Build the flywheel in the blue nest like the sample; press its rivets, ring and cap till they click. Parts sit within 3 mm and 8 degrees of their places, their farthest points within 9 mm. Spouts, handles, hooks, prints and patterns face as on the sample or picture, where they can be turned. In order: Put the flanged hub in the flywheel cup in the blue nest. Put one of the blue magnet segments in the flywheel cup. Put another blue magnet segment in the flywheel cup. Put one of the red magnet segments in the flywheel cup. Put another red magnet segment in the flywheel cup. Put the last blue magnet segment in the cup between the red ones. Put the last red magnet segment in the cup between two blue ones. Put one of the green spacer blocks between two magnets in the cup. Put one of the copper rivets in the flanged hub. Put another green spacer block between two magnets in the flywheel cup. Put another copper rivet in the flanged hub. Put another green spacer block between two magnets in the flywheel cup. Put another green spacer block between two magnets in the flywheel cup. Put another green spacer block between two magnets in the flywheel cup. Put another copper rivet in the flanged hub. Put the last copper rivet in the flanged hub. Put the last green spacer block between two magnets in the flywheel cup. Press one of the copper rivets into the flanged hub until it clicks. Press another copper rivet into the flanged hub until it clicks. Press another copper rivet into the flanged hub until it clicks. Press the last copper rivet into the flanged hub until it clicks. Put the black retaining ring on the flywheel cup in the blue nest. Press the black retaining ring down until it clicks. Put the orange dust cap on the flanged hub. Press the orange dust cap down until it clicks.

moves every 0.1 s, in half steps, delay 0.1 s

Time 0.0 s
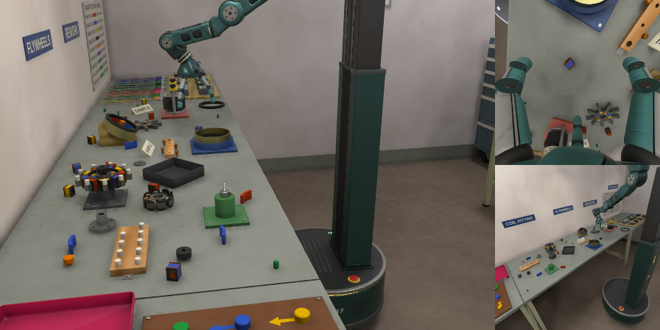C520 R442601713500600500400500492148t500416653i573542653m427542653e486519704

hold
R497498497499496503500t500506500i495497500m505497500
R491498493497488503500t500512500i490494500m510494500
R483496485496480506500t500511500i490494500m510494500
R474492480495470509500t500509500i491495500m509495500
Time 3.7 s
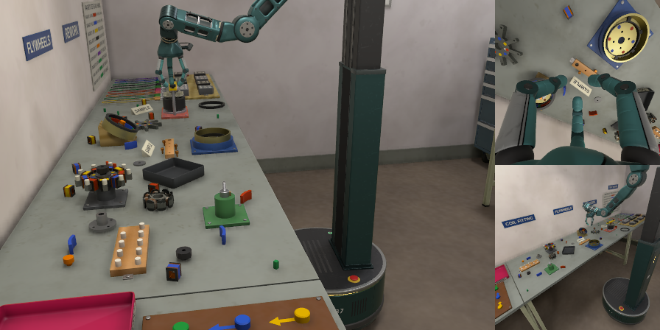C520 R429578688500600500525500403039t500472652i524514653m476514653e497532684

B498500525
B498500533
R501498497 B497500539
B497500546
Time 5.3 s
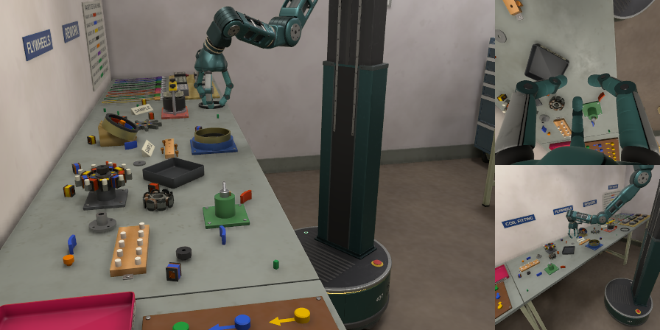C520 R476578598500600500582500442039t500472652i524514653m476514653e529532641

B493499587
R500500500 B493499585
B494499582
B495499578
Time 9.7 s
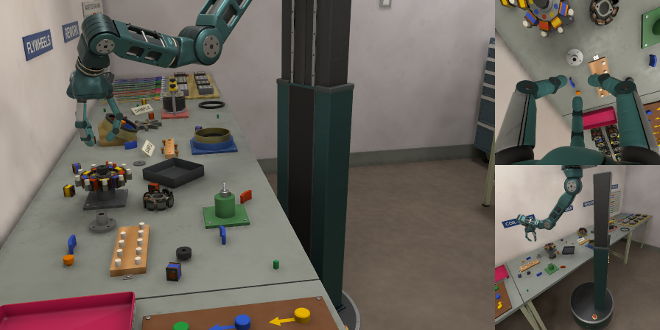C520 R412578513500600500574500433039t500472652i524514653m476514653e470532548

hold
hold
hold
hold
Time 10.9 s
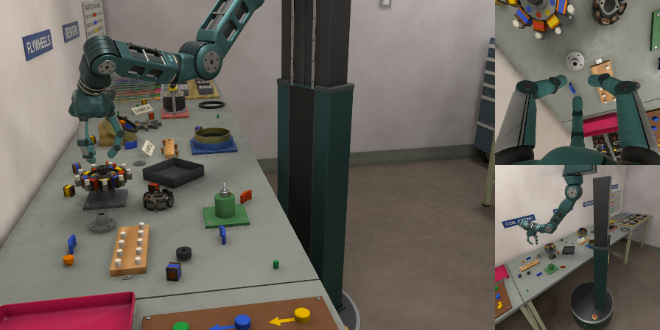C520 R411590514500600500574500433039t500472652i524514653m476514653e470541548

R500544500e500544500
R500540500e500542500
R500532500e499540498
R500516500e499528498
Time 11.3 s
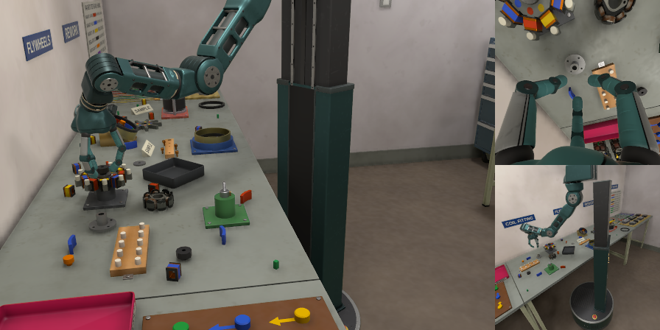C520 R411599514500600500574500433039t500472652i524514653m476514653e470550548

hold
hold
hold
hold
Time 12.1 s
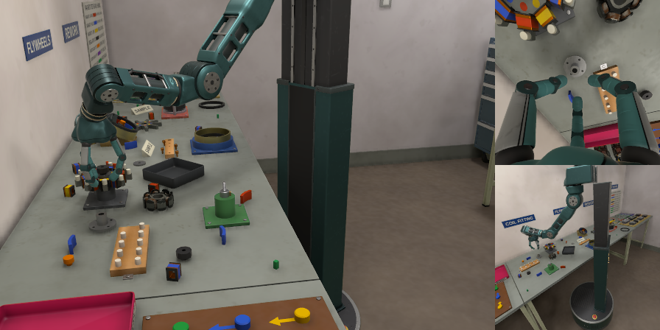C520 R410605513500600500574500433039t500472652i524514653m476514653e470553548

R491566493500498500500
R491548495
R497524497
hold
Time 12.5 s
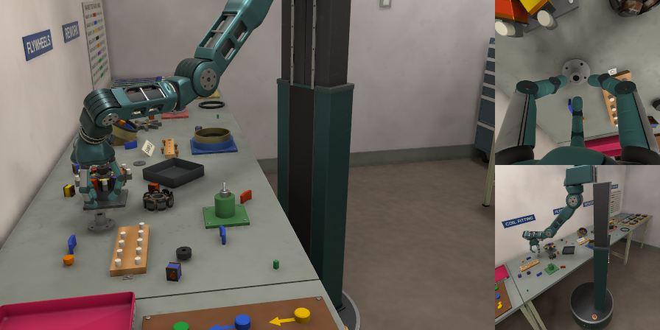C520 R408617512500600500575500434039t500472652i524514653m476514653e468551547

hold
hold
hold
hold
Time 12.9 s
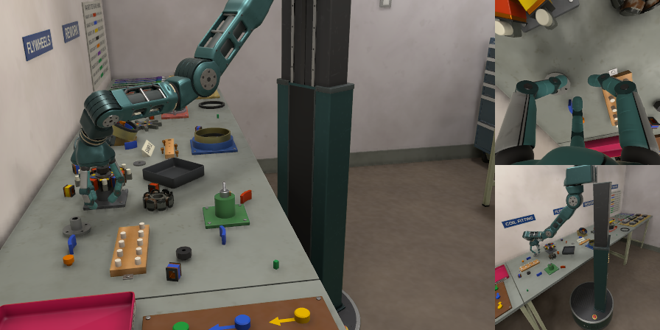C520 R408617512500600500575500434039t500472652i524514653m476514653e468551547

hold
R490482498500494500500
R480462493500486500500
R464442487500474500500
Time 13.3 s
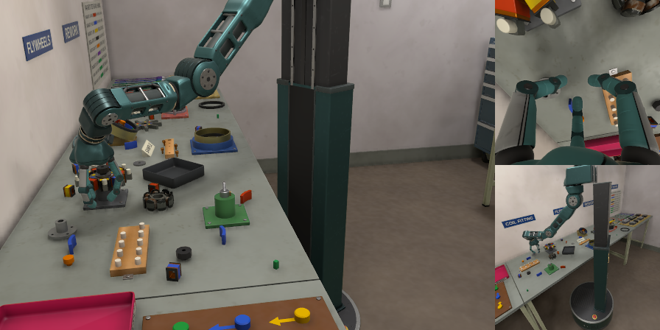C520 R407615512500600500577500436039t500472652i524514653m476514653e468551547

R456436484500466500500
R451434482500464500500
R451434482500464500500
R449434482500462500500
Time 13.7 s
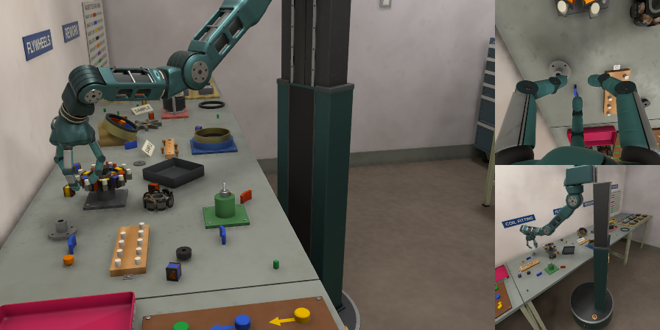C520 R398602508500600500590500456039t500472652i524514653m476514653e464546545

R452436483500464500500
R462448488500472500500
R472464490498480501500
R487482495498488501500
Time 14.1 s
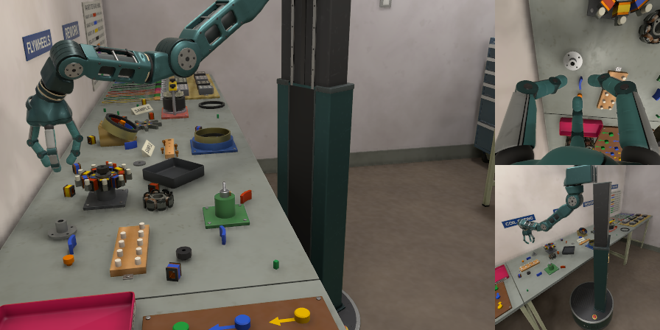C520 R389590505500600501597500477039t500472652i524514653m476514653e457538543

hold
R502500499500500500500
hold
R500500500
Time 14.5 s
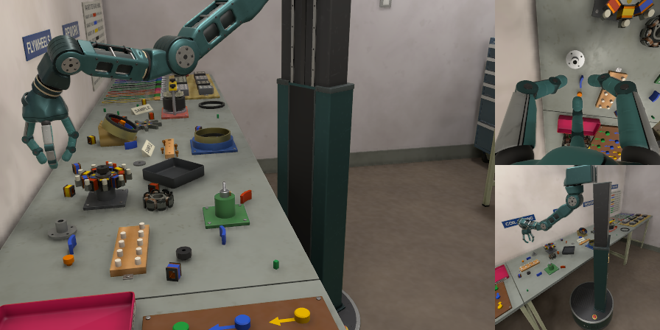C520 R388588505500600500598500481039t500472652i524514653m476514653e456537544

hold
R500508500e500508500
R500522500e500522500
R500538500e500536500
R500550500e500544500
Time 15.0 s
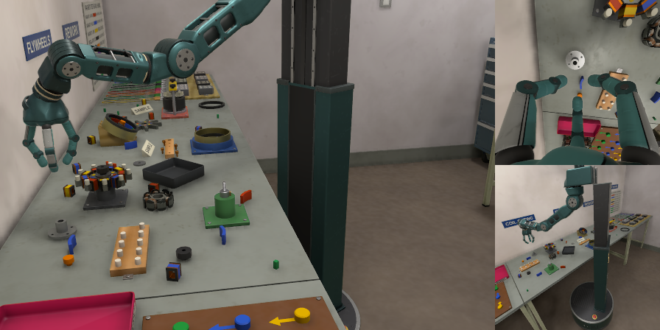C520 R388592505500600500598500480039t500472652i524514653m476514653e456539543

R500556500e500546500
R500552500e500544500
R500546500e500544500
R500540500e500544500
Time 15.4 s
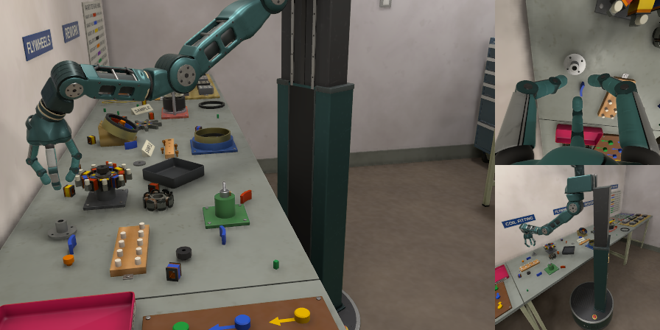C520 R388603505500600500598500480039t500472652i524514653m476514653e456548544

R500540500e500544500
R500542500e500544500
R500544500e500544500
R500542500e500544500
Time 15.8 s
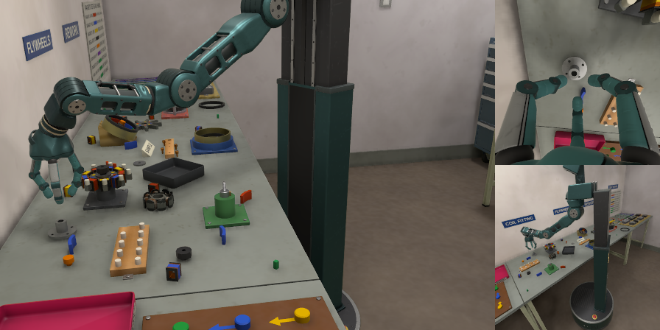C520 R388611505500600500598500480039t500472652i524514653m476514653e456557544

R500534500e500542500
R500520500e499532498
R500506500
hold
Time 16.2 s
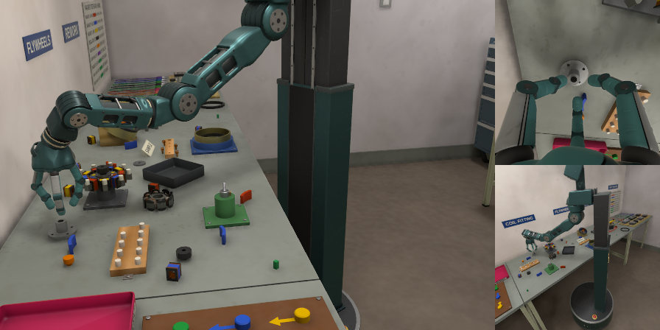C520 R388617505500600500598500480039t500472652i524514653m476514653e456565544

hold
hold
hold
R493524494
R489544489
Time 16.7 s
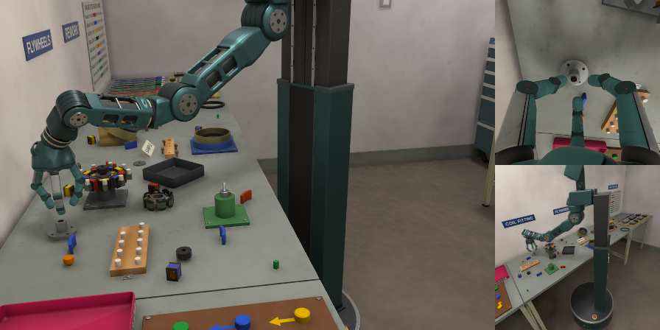C520 R388617505500600500598500480039t500472652i524514653m476514653e456565543

R491550493
R497542497
R500530500
R500520500
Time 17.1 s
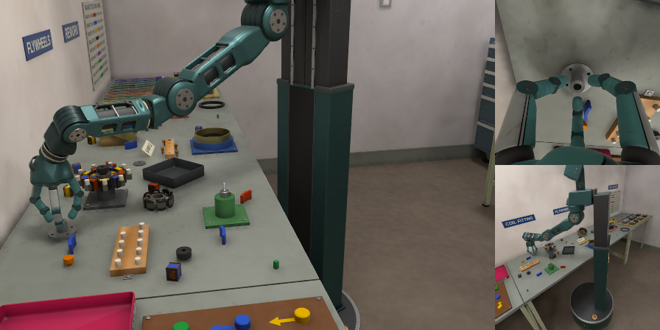C520 R387626504500600500598500480039t500472652i524514653m476514653e454562542

R500510500
hold
hold
hold
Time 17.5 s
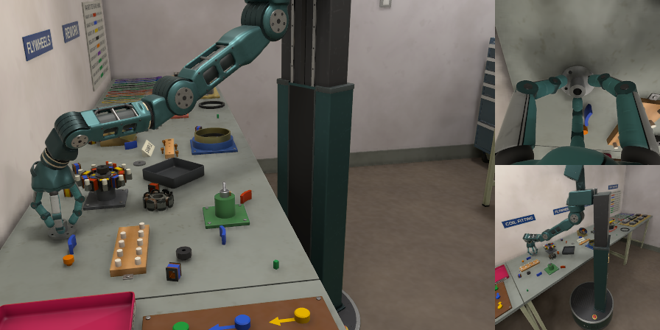C520 R387629504500600500598500480039t500472652i524514653m476514653e454561542

hold
Rt500505500i495497500m505497500
hold
Rt500505500i495497500m505497500
Rt500505500i495497500m505497500
Rt500502499i496498498m504498498
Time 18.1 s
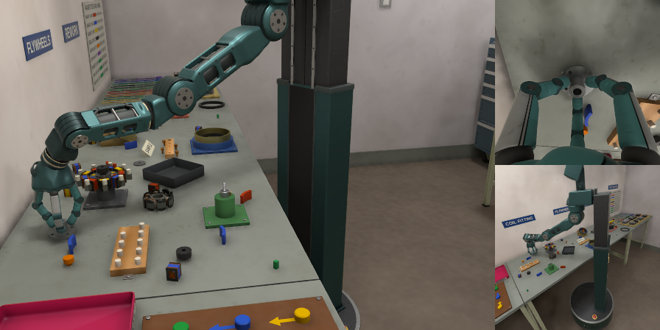C520 R387629504500600500598500480029t500477652i520511653m480511653e454561542

Rt500511496i486492493m514492493
Rt500503499i496498498m504498498
Rt500511496i486492493m514492493
Rt500520490i475486484m525486484
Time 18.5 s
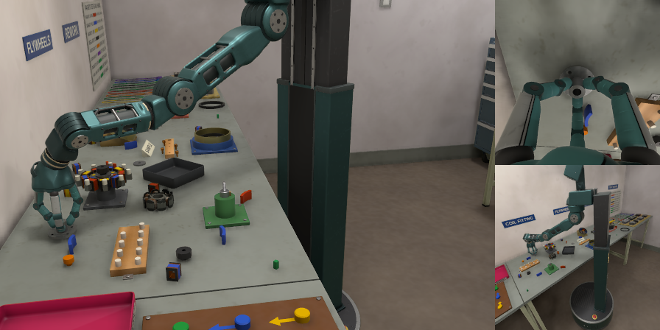C520 R387629504500600500598500480021t500481652i516509652m484509652e454561542

Rt500525486i470482478m530483478
Rt500523487i472484480m528484480
Rt500521488i474485482m526485482
Rt500520489i476486484m525486484
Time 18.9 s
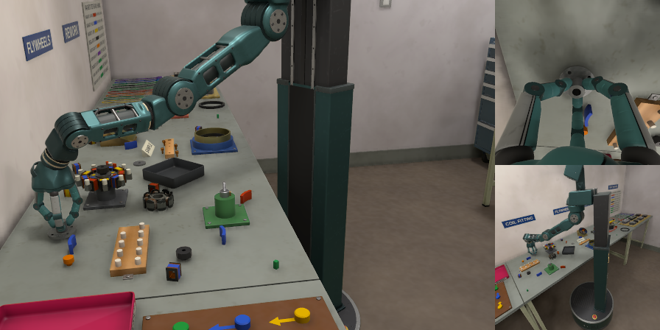C520 R387629504500600500598500480018t500482652i515509651m485509651e454561542

Rt500519490i477486485m524486485
Rm523486485
R499486503500502500500t500518491i478487486
R496466506m522487486
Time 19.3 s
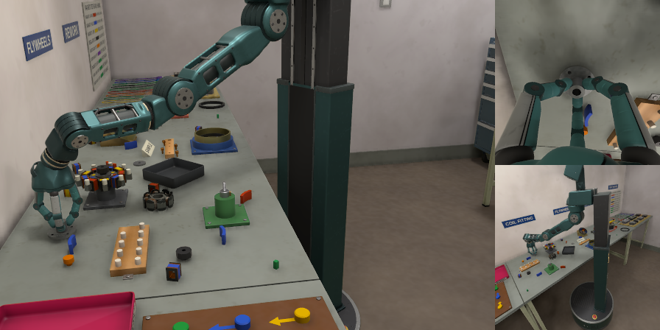C520 R387629504500600500598500480018t500482652i515509651m485509651e454561542

R491438521500504500500
R485414541500506500500t500517491i479488487m521487487
R481402558500510500500
R480402565500512500500i480488488m521488487
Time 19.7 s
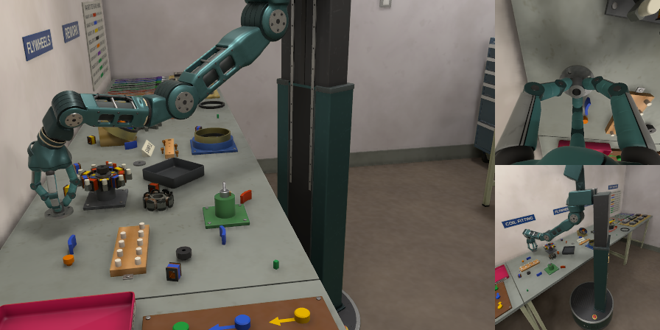C520 R384615509500600500597500477019t500482652i515509651m485509651e454564545

R478414572500512500500
R477432585500514500500
R478458598502518499500
R479480609502520499500t500516492m520488488
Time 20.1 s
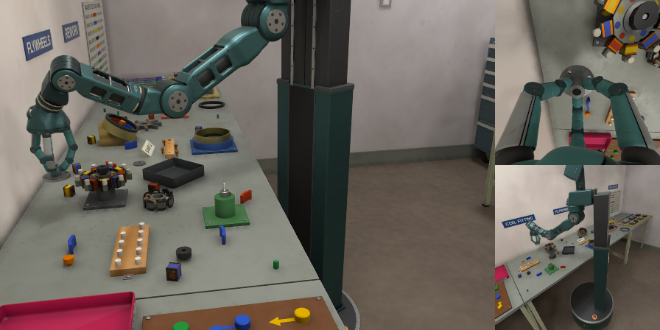C520 R380599525499600499595500467019t500482652i515509651m485509651e450565551

R482494616502520499500
R486500617500520500500
R493500616500520500500i481489489m519488488
R499498616500520500500
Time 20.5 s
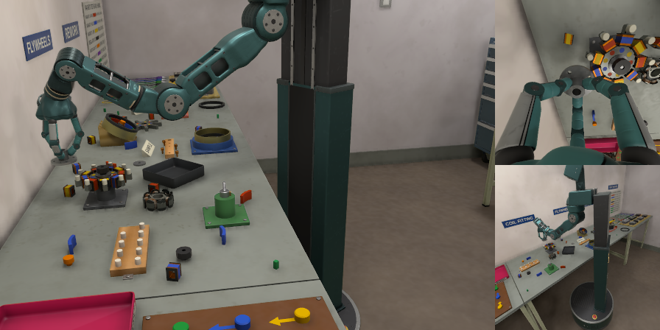C520 R377598549500600500589500454019t500482652i515509651m485509651e447569562

R503498616502520499500
R508498616502522499500
R514500616502522499500
R519502616500522500500
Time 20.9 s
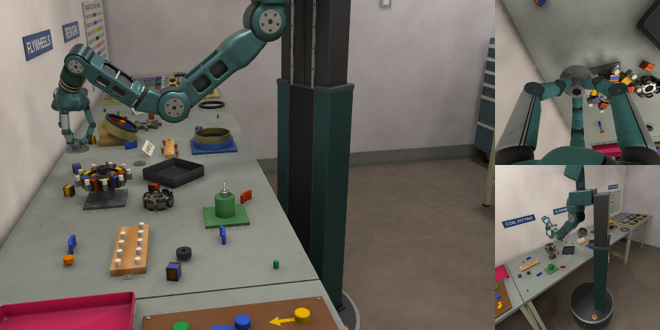C520 R378598573500600500581500441019t500482652i515509652m485509651e447574574

R526504613500522500500
R530506611500522500500
R535508609502522499500
R540508609502522499500
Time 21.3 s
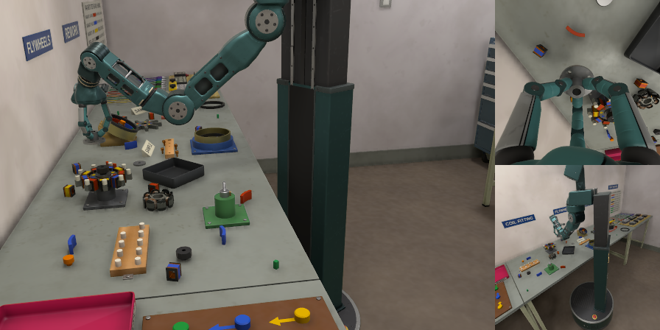C520 R383599597500600500570500429019t500482652i515509652m485509651e449579586

R545506607500522500500
R551508605500522500500
R556508602502524499500
R561508598502524499500
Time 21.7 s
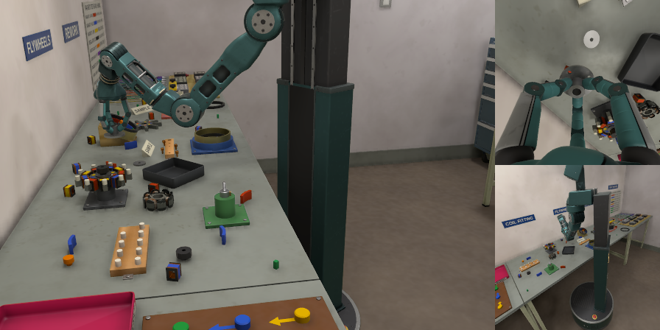C520 R393601619500600500558500419019t500482652i515509652m485509651e454583597

R566508594500524500500
R571508592500524500500
R576508587502524499500
R581508583501524497500
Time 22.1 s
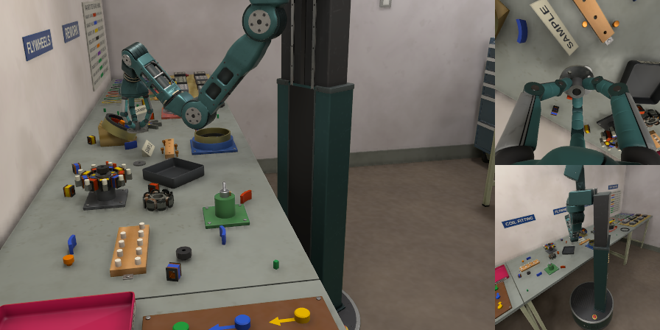C520 R407603639499600500543500410019t500482652i515509652m485509651e461588606

R585508577499526498500
R589510573500526500500
R592510570502526499500m519488489
R596510564502526499500
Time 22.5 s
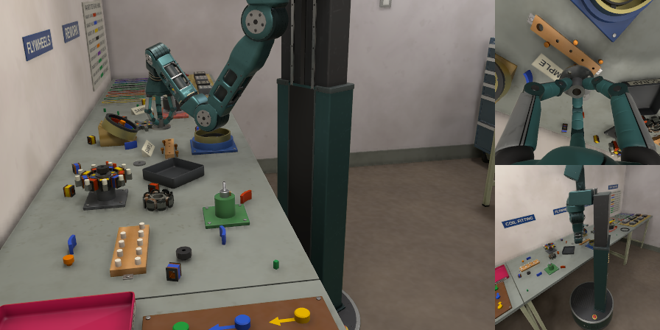C520 R425606655499600500526500403019t500482652i515509652m485509651e470592613

R600508558502526499500
R603508550500526500500
R606510544499528498500t500515492i482489490m518488489
R610510538501528497500
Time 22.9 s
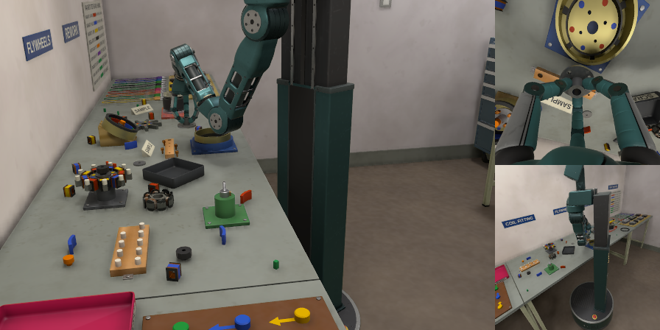C520 R446608666499600500507500400019t500482652i515509652m485509652e481596617

R599508530501526497500i483490490m517489489
R575506518500520500500m517489490
R545504509500512500500t500514493m517489490
R519502503m517489490
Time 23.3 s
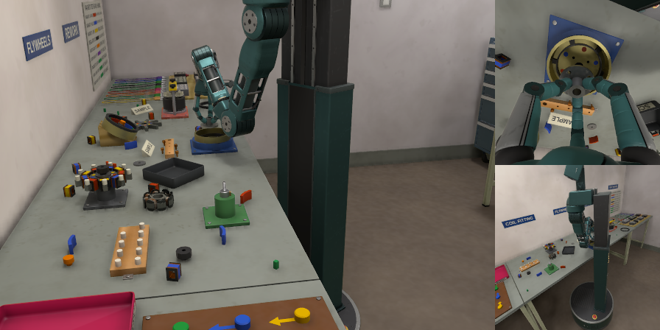C520 R464610672499600500490500400019t500482652i515509652m485509652e490599617

Rm517489490
Rm517489490
Rm517489490
Rm517489490
